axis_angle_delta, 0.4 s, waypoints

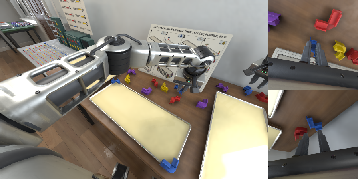R 642 -467 958, 24 -36 -90, 84 55 0, 24. L 522 -110 923, 22 -3 -97, 12 99 0, 12. Base. Camera 117 24 1281, 67 21 -71, 29 -96 0

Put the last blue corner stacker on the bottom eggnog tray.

right position: 0.0 -0.1 -3.9
left position: -0.2 2.3 5.0; rotation: 0.00 -0.02 1.00 6.3; gripper: 0.0
base: 0.0 0.0 0.0
